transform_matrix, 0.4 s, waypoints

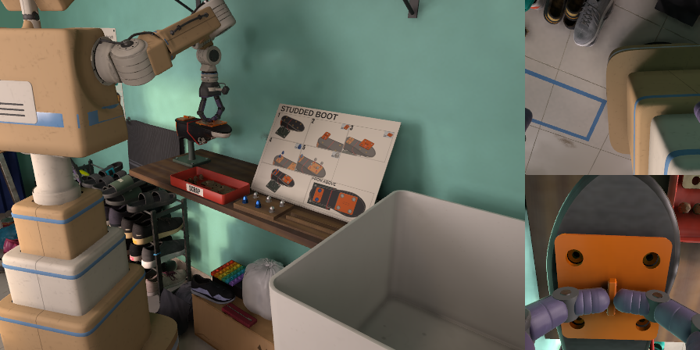R 449 -311 928, 0 0 -100, -90 44 0, 2, tips 0 -10 129, 0 8 130. L 272 218 727, 0 0 -100, 0 -100 0, 126, tips 0 75 146, 0 -74 147. Base. Camera -911 -860 1269, 91 24 -35, 25 -97 0
right matrix: -0.438 -0.899 0.000 0.449 -0.899 0.438 0.005 -0.311 -0.004 0.002 -1.000 0.928; gripper: 0.002; thumb: 0.000 -0.010 0.129; index: 0.000 0.008 0.130
left matrix: 1.000 0.000 -0.002 0.272 0.000 -1.000 0.001 0.218 -0.002 -0.001 -1.000 0.727; gripper: 0.126; thumb: 0.000 0.075 0.146; index: 0.000 -0.074 0.147
base: 0.000 0.000 0.000

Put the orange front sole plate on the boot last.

right matrix: -0.429 -0.903 0.005 0.448 -0.903 0.429 0.006 -0.311 -0.007 -0.002 -1.000 0.926; gripper: 0.000; thumb: 0.000 -0.008 0.128; index: 0.000 0.006 0.128
left matrix: 1.000 0.000 -0.001 0.272 0.000 -1.000 0.000 0.218 -0.001 0.000 -1.000 0.727
base: 0.000 0.001 0.001
